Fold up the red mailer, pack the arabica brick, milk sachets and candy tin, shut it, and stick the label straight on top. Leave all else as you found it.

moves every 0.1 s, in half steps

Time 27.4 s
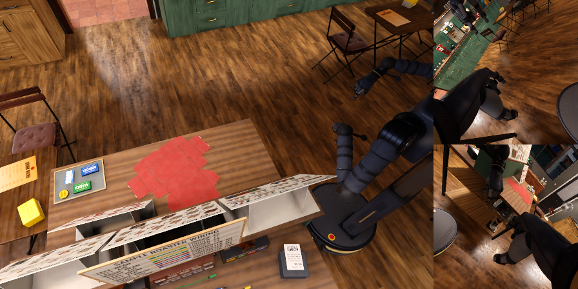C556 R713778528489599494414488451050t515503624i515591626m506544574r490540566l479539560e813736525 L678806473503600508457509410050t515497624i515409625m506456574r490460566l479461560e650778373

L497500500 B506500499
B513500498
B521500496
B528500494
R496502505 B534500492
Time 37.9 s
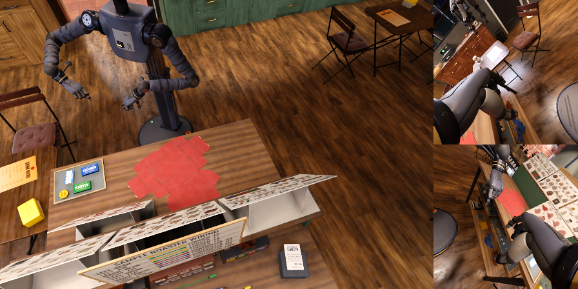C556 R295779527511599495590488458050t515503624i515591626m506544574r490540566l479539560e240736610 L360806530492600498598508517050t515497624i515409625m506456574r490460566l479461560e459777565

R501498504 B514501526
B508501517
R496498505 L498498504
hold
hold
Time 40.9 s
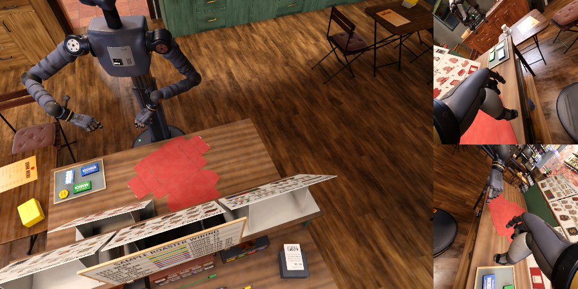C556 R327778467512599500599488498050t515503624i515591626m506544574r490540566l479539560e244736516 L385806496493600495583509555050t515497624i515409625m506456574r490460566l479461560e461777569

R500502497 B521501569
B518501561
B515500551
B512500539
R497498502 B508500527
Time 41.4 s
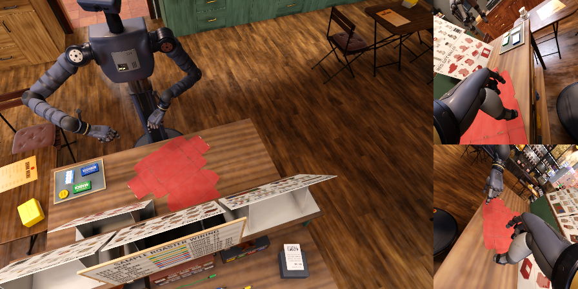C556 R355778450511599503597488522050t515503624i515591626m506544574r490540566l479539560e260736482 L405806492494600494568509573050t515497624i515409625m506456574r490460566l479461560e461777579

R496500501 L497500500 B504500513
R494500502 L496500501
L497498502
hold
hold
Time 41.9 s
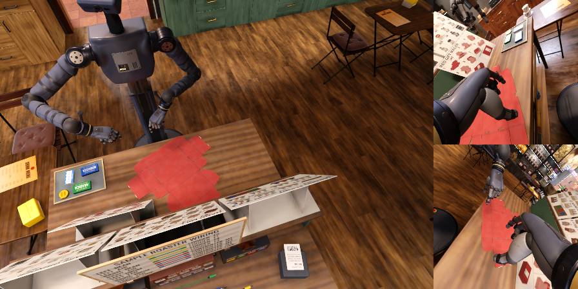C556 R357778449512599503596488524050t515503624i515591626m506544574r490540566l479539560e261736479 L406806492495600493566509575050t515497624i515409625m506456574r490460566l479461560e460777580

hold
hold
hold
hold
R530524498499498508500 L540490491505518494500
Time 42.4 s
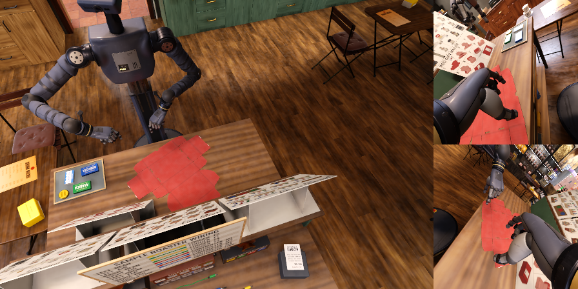C556 R357778449512599503596488524050t515503624i515591626m506544574r490540566l479539560e261736479 L406806492495600493566509575050t515497624i515409625m506456574r490460566l479461560e460777580

R561548493496498518500 L581480482508536487500
R580560488493496522500 L605474475511544485500
R580558488493496522500 L605474475512544486500
R569552493494498519500 L591474480511540487500e560458443
R554542496494498516500 L574476487509536489500e541466454
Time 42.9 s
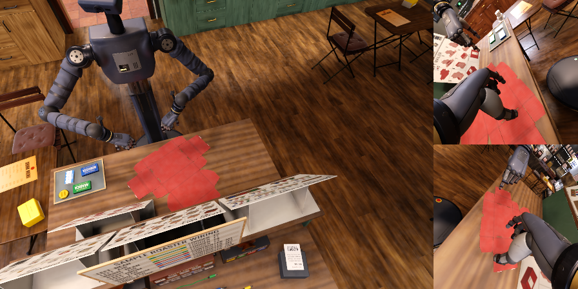C556 R374793446494600499596506527050t515503624i515591626m506544574r490540566l479539560e282748468 L430800487506600502588494547050t515497624i515409625m506456574r490460566l479461560e482766564

R536530499495498511500 L550482491506526491500
R523518498497498507500 L533488494504514495500
R512508499 L515496497503506498500
hold
hold
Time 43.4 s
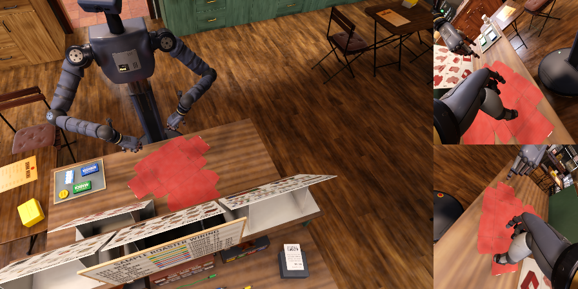C556 R380797446488599497595513528050t515503624i515591626m506544574r490540566l479539560e290750466 L438797485511599504593488534050t515497624i515409625m506456574r490460566l479461560e486763559

R498500501
L500500500
hold
R500504500 L503504500
R500512500e497512500 L500512500e500514500
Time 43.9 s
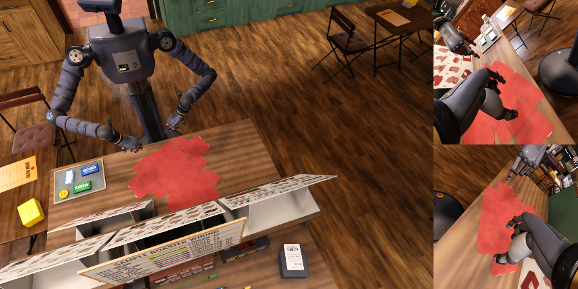C556 R380797446488599497595512528050t515503624i515591626m506544574r490540566l479539560e290750466 L438797485511599504593488534050t515497624i515409625m506456574r490460566l479461560e486763559

R500526500e499526498 L498526501e500530500
R500540500e500540500 L498540501e500540500
R500550500e500546503 L500550500e500544503
R500554500e500548503 L502554499e498546501
R500550500e500546503 L500550500e498546501
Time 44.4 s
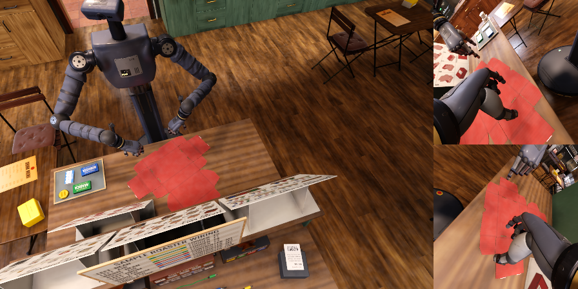C556 R380809446488599497595512528050t515503624i515591626m506544574r490540566l479539560e290760466 L438808485511599504593488534050t515497624i515409625m506456574r490460566l479461560e485773560

R500542500e500542500 L500544500e500544500
R500540500e500542500 L498540501e500542500
R500540500e500540500 L500540500e500542500
R500542500e500542500 L500542500e500542500
R500540500e500542500 L500542500e500542500
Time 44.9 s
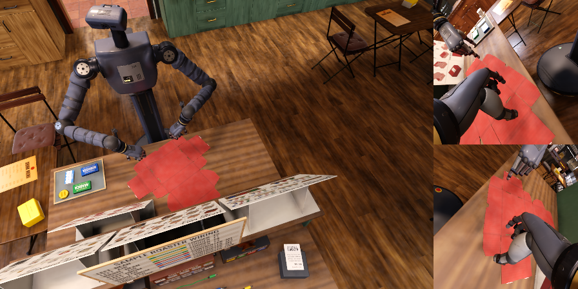C556 R380820446488599497595512528050t515503624i515591626m506544574r490540566l479539560e290772466 L438820485511599504593488534050t515497624i515409625m506456574r490460566l479461560e485784560

R500538500e500540500 L500538500e502540499
R500540500e500540500 L500538500e500540500
R500536500e499538498 L500536500e502540499
R500526500e498534497 L500526500e502536496
Le503520498
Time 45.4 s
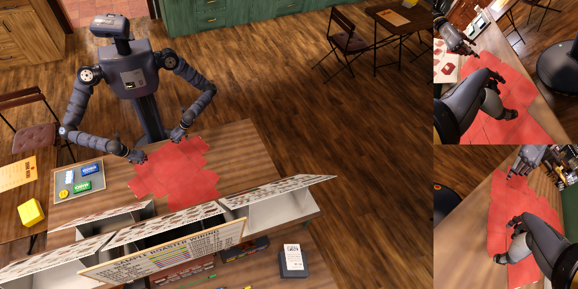C556 R380830445488599497595512528050t515503624i515591626m506544574r490540566l479539560e289782466 L438830485511599504593488534050t515497624i515409625m506456574r490460566l479461560e486795559

L500502500
hold
hold
hold
R501516502 L501514502
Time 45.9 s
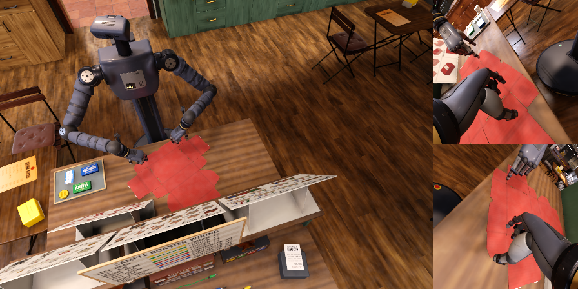C556 R380830445488599497595512528050t515503624i515591626m506544574r490540566l479539560e289783465 L438830485511599504593488534050t515497624i515409625m506456574r490460566l479461560e486795559

R501528502 L501526502
R501534502 L501534502
R501530502 L501532502499502498500
R501526502 L501526502
R500520500 L500520500
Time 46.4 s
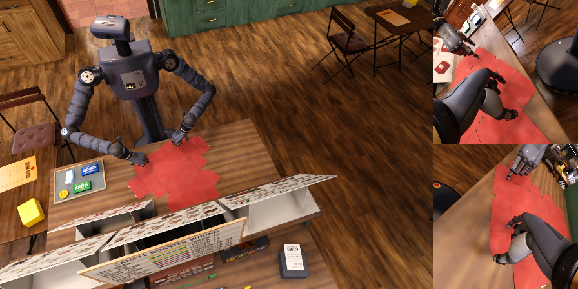C556 R380837446488599497595512528050t515503624i515591626m506544574r490540566l479539560e290785467 L438837486512599504593488533050t515497624i515409625m506456574r490460566l479461560e485797561

R500518500 L500516500
R498518501 L501516502
R503520510 L512518504
R507518520i501502500 L525516507i501498500
R510518527501500504500 L533516509
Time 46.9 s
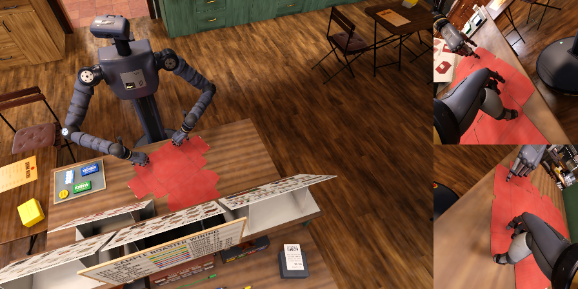C556 R381838447491599496596510527047t515503624i513586625m506544574r490540566l479539560e290786468 L440838486510599502594490534052t515497624i515405625m506456574r490460566l479461560e485796563

R511518534i503507500 L533514509
R511518536 L536512509i501510502
R514518537i504510500 L536512509i501514503
R513518535i505511500 L536512509i501516503
R513518535i505512500 L536512509i501519503
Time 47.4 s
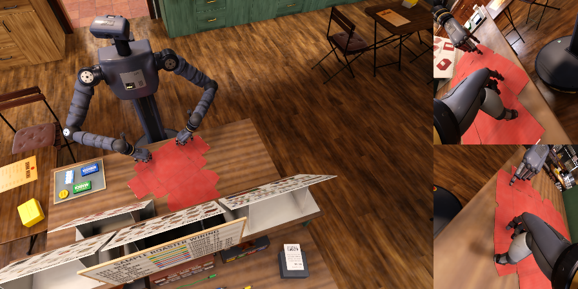C556 R384838454492600496596509526049t515503624i514589625m506544574r490540566l479539560e291788469 L446839488509600502594490534055t515497624i515398624m506456574r490460566l479461560e488793566

R513518532i505509499 L536512509i501521503
R515518536i504508499 L535512507i502521502
R517518534 L537514508i502521501
R516518533 L537514508i502520501
R515516531 L536514506i501516500
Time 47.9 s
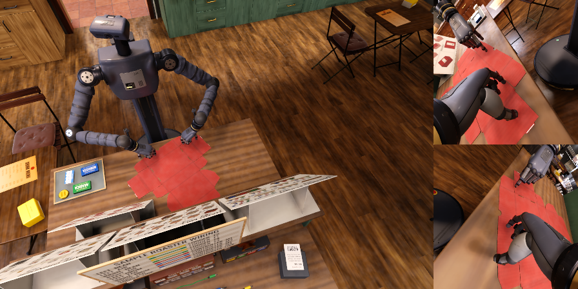C556 R388838461492600496596509526051t515503624i515593625m506544574r490540566l479539560e293791470 L453838489509600502594491534049t515497624i516411625m506456574r490460566l479461560e491790569

R516516533 L535514505
R518516532i504504500 L536514506i500513501
R518516532 L535514505i500510501
R511516522i503504501 L527514503
L517516503i500509501
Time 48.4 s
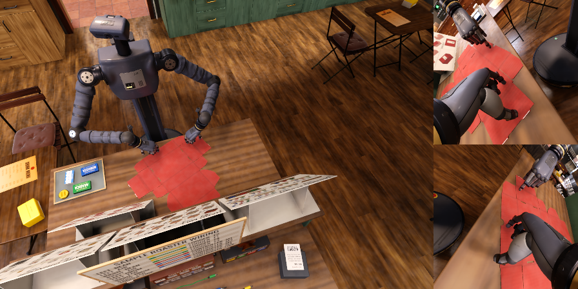C556 R392838467492600496596509526050t515503624i515592625m506544574r490540566l479539560e296793471 L459838490509600502594491533049t515498624i515411626m506456574r490460566l479461560e492787571

Ri503504500
R499518506 Li500509501
R501514504t500501499i501502500 L511512502t500499499i500506497
R501496504t501507493i500493491 L508494501504498495500t501493494i500510484
R497478500502496506500t501512485i500489486 L504476502502494496500t501488485i501511482
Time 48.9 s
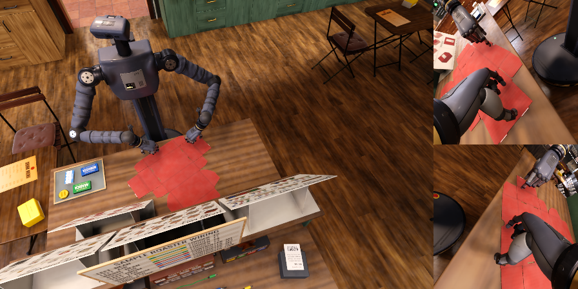C556 R392837468490599497596511527043t516508621i515587622m506544574r490540566l479539560e296793471 L460837490510599504593489534039t516493621i515421617m506456574r490460566l479461560e493787571

R488474479502492499500t500511484i500487483 L485472506497486502500t500489484i501505486e499496520
R474482460503486493500t499503491i500496492 L465486513493476510500t499497491
R461498442505480489500t500502495i501496495 L448506517490466517500t499499496i499499500
R459510428507478485500t500504499i500497501m500500499r500500499l500500499 L444516518488460518500t500497499i500503499m500500499r500500499l500500499
R458516424508476484500t500502498i500498498m500499500 L443522520487456519500t501498498i500500499m500500501r500499500l501500500
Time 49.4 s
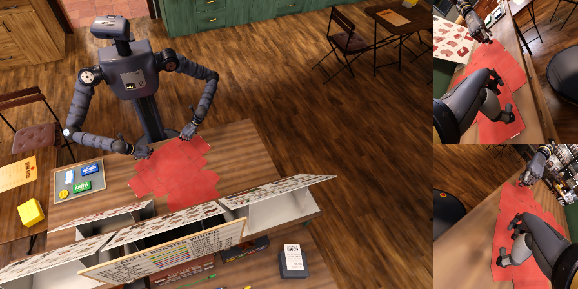C556 R384836455499600501591501542028t516517608i516577609m506544574r490540566l479539560e291788469 L449836494498600497581503559029t516484608i516424608m506456574r490460566l478461559e490788582

R458516427508476484500t500504500i500497499m500500499 L447520518488460518500t500498501i501503499m500500499l500500499
R461514435507478485500t500499499i500500498m500500501 L465514513492476513500t500500499i500499500m500500501r500500501l501500500
R467514443505482487500r500500501 Lt500500499
R477510457503486490500l500500501 L500502500
R487506475502492496500i500501500 L502500499500500500500
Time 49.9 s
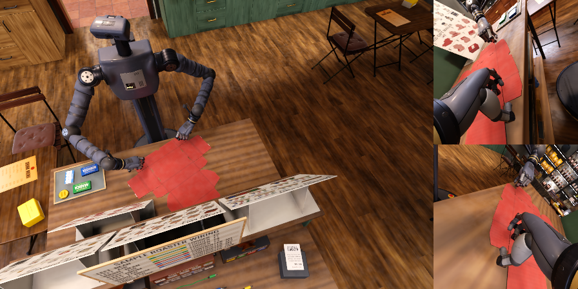C556 R376839440510599507582488556028t516517607i516576607m506544575r490540566l479539560e291786467 L443839495491599491570512570028t516483607i516424607m506456575r490460566l479461559e484790591

R495502489502496499500
hold
hold
L500502500
hold
hold
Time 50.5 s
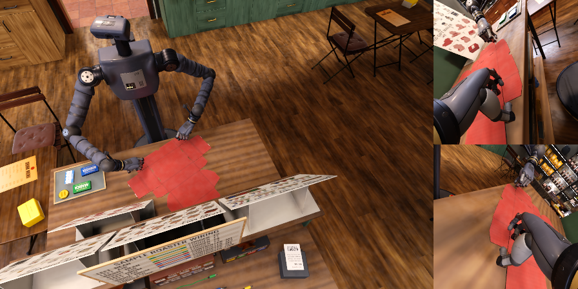C556 R376839439510599508581487557028t516517607i516577607m506544575r490540566l478539560e292786467 L443839496491599491570512570028t516483607i516423607m506456575r490460566l479461559e484790592

R502518503 L496516498
R506532505 L492532496
R506534505 L494532495
R504524502 L495524496
R501516502 L499514498
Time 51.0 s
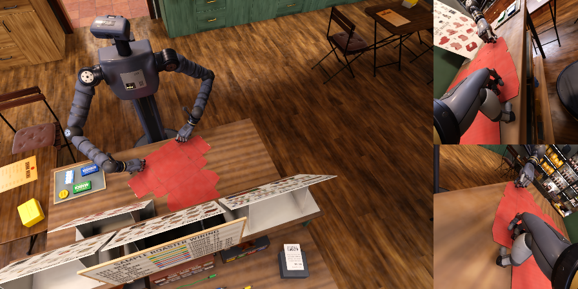C556 R377843440510599507581488557028t516517606i516577608m506544575r490540566l478539560e294788467 L442844495492599491570512570028t516483607i516423607m506456575r490460566l479461559e482792590

hold
hold
R506510505 L495508493
R510506510 L489504491
R513506511 L487504489
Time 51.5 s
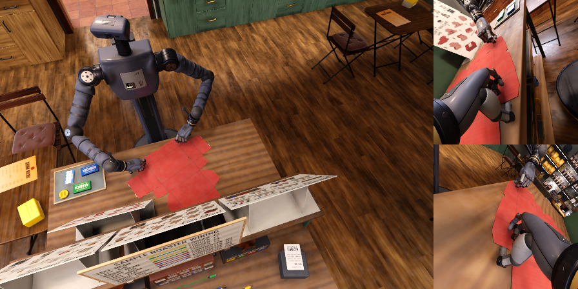C556 R378843441510599506581489557028t516517606i516577608m506544575r490540566l478539560e294788468 L441844494492599492570511570028t516483607i516423607m506456575r490460566l479461559e481793590

R510504510 L489502491
R506496508 L494496495
R503488505 L496488498t501500500
R505480504 L496478498e498500501
R506474505 L493474497t501498499
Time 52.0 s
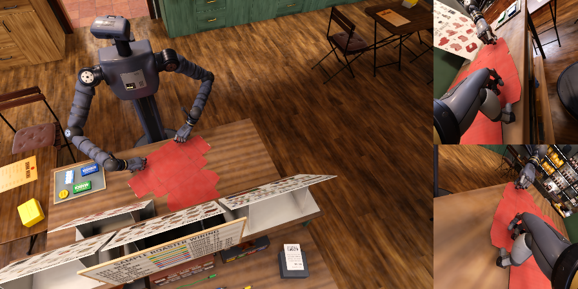C556 R379841442510599507581488557030t516515607i516577608m506544575r490540566l478539560e294788467 L440841493492599492570512570030t516485607i516423607m506456575r490460566l479461559e481794589

R509470509 L491468494t500498499
R513466511t500502499 L489466491t500497498
R516468513t500503499 L486466488
R519470516 L482470486t499496498
R521474519 L478474483
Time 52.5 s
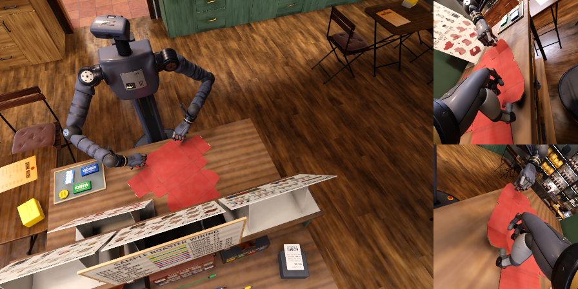C556 R381833443510599507581488557030t516515607i516577608m506544575r490540566l478539560e293786466 L437833491492599491570512570030t517484607i516423607m506456575r490460566l479461559e482794586

R525480521t500504498 L477480482
R526494523507500490500 L475492479491500509500t499497498
R529504524515498480500 L471502476483500517500
R532510529520498476500t499503499e506524515 L469506473480500524500
R538514532521498478500 L467512467482500523500
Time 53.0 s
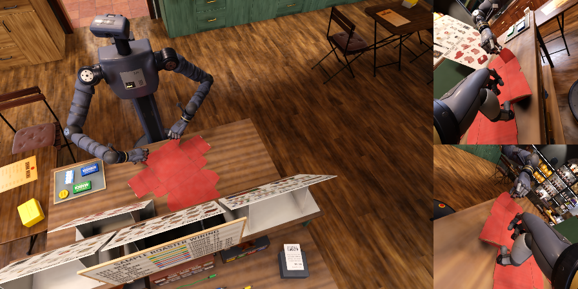C556 R386827448519598511580478556026t516520605i516577608m506544575r490540566l478539560e294787467 L432827487486598483569522569025t515480605i516423607m506456575r490460566l479461559e480797584

R539520531519498482500t500498501 L466516463487500519500t501503501
R541522530514500485500t501494503 L465520464489500515500t501507503
R541524530512500486500t501493502 L465524464488500514500t501508503
R534518530510500486500t501496501 L466520473488500511500t501505501
R524528527508500487500t500497501 L473526482488500511500t501503501e466520497
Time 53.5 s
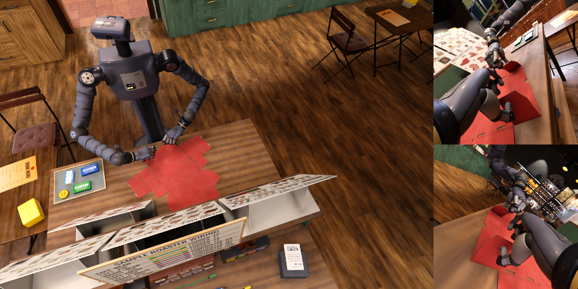C556 R397830457533591524575459552028t516517607i516577607m506544575r490540566l478539560e298794471 L422831477472591471564540565029t516483607i516423607m506456575r490460566l479461559e472804581

R517534517508500487500 L481532487490500510500
R514536510 L486536488495500506500
R509532506t500499500 L490534490
R506526505 L494526495498500501500
R503520505 L496518498t500499499
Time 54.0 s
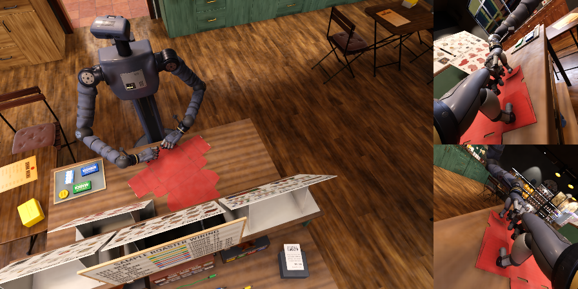C556 R401838460539588527572453551030t516515607i516577608m506544575r490540566l478539560e302798475 L418838474467588467562547563030t517485607i516423607m506456575r490460566l479461559e467807581

R502516503t500500499 L497514500
R502510503 L497508500t500499499
R499488498501500504500t501500500 L503486500505500497500
R490464490497500510500t501500500 L510462507510500493500
R473444475489500515500 L529444524514500488500
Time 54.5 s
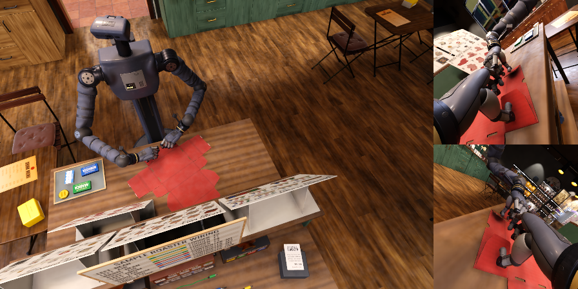C556 R400835459535590525574457552029t516516607i516577608m506544575r490540566l478539560e301797473 L419835475471591470564542564028t516483607i516423607m506456575r490460566l479461559e469806580

R457446467483498522500t500501500 L541446537519500482500
R462472473479496522500 L533470533520502476500
R474498484478494521500 L519498521517506476500
R480510489479494519500e494476482 L512512516514508475500e509498479
R481512491479494519500e496478483 L512512516514508475500
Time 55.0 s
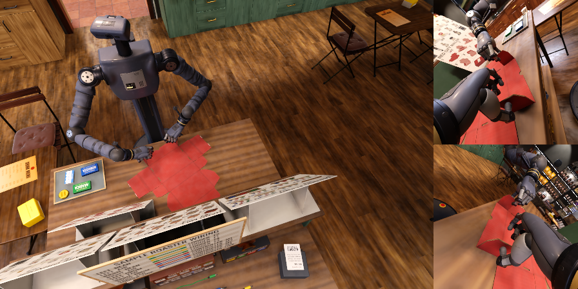C556 R391830453516598508578482560028t516517607i516577608m506544575r490540566l478539560e296788466 L427830483489598485572518567028t516483607i516423607m506456575r490460566l479461559e477801578

R484510494480494517500e498482487 L510510515514506478500
R488510496483494514500 L509510513512504479500
R490508497487496509500 L504508509508504484500
R493506497492498506500 L502504506504502492500
hold
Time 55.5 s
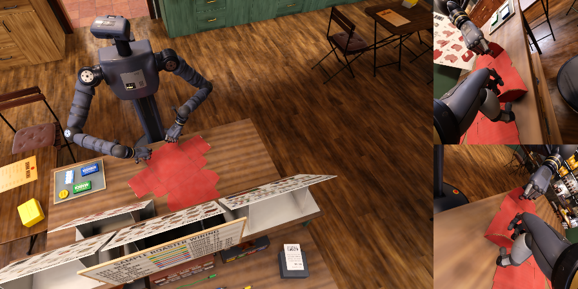C556 R387832451505600495577499564028t516517607i516577608m506544575r490540566l478539560e295785464 L429832486504600494576501565028t516483607i516423607m506456575r490460566l479461559e478801573

L501502502502500499500
hold
hold
Rt500505499i500496500 Lt500496500i500504500
Rt501506499i501495500 L500500503t501495500i501505500
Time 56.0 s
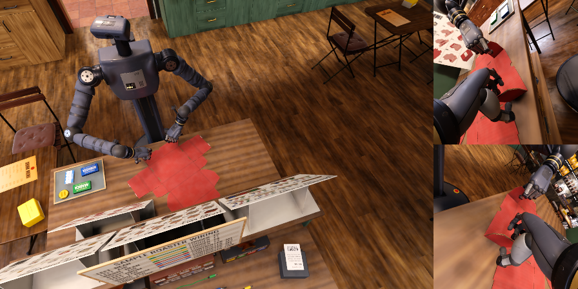C556 R387832451505600495576500564028t516517607i516577608m506544575r490540566l478539560e295785464 L430832487505600495576500565028t516483607i516424607m506456575r490460566l479461559e478801573

R498500501t501505500 L501500504
R497500500i501495500 L502500503t501497500i501505500
Ri500495500 L502500503t500498500i500505500
Rt500501500i500495500
Rt499496500i500495500 L501500502t500498500i500505501
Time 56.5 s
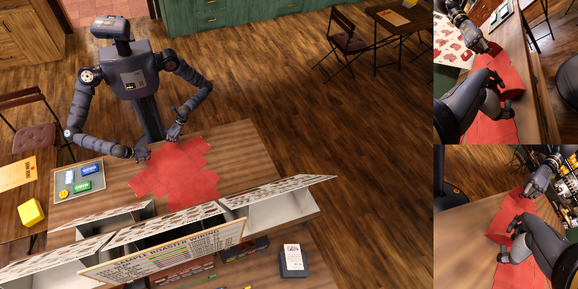C556 R387832451505600495576500564018t517523607i517569608m506544575r490540566l478539560e295785464 L430832487505600495576500565018t517477607i517432607m506456575r490460566l479461559e479800574

Ri500495500 Lt501497500i501505500
Ri500495500 Lt501497500i501505500
Ri501495500 Lt501496500i501505500
Ri501495500 Lt500496500i500505500
Ri501495500 Lt500496500i500505500
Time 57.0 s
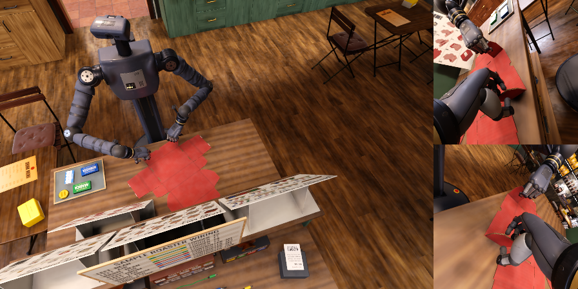C556 R387832451505600495576500564018t516519607i518561608m506543575r490540566l478539560e295785464 L430832487505600495576500565009t518472607i518439608m506456575r490460566l479461559e479800574

Ri500495500 Lt500496500i500505500
R500500503i500495500 L503500500500502500500t500496500i501505500
R505500514500506500500i500495500 L514498502500506500500t500496500i501505500
R510500525500512500500i501495500 L526498506500512500500t500496500i501505500
R512500531500514500500t500501499i500499499 L530500508500514500500t500496500i500504500
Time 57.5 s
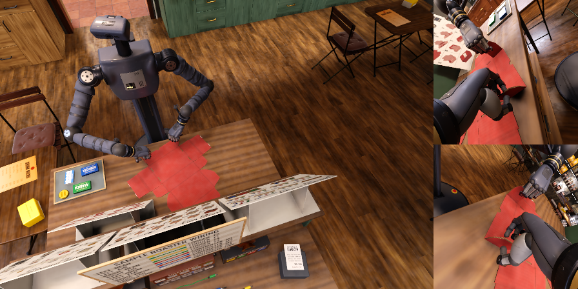C556 R388832453505600494579500561015t516519607i519554608m506543575r490540566l478539560e294785465 L433832488505600495579500561000t517466607i519446608m506456575r490460566l479461559e482798575

R515500531500514500500t501505499i501497498m500500498r500500498l500500499 L530500508500516500500t500496500
R515500531500516500500t501505500i500498500m500500499r500500499 L532500507500516500500t500500499i500502499
R515500531500516500500t501504500m499500500 L532500504500514500500t500496496i501505496m500500498r500500498l500500499
R515500531500514500500t501505500m500500501r500500501l501500500 L532502504500514500500t501493495i502509494m500500497r500500497l500500497
R518500532500514500500t500505500 L531502505500514500500t501491495i502509494m500500497
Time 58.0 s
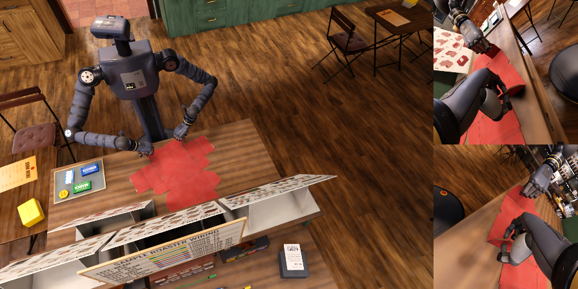C556 R391832461504600494587500550008t517525606i519552608m506543574r490540565l478539559e294788468 L441832490504600494587500550000t518464606i519448607m506456573r490460565l479461558e488792576

R518500532500514500500t500505500 L531500505500516500500i502509495m500500497r500500497l501500497
R516500530500516500500t500505500 L532500504500516500500m500500497r500500497l501500498
R518500529500516500500t500505500 L531502502500516500500m500500497r500500497l501499498
R518500529500514500500t500505500 L531502502502514499500m500500497r500500497l500500498
R519500531500514500500 L530502501502514499500
